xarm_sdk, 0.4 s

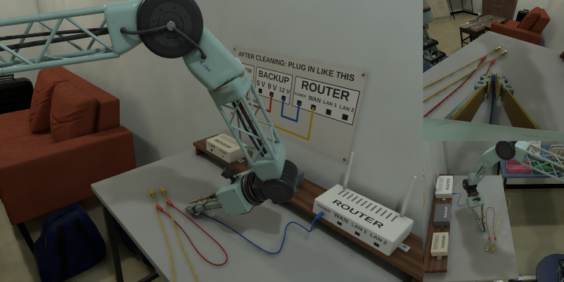R 727 -198 27, -27 76 -59, 94 34 0, 11. Base. Camera 246 -870 672, 57 70 -44, 78 -63 1
arm.set_servo_cartesian([727.4, -197.5, 27.3, -179.9, -54.1, 109.5])
arm.set_gripper_position(51)
base.move(0.0, 0.0, 0.0)

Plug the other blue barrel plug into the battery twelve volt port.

arm.set_servo_cartesian([728.0, -197.7, 42.3, -179.9, -54.1, 106.3])
arm.set_gripper_position(0)
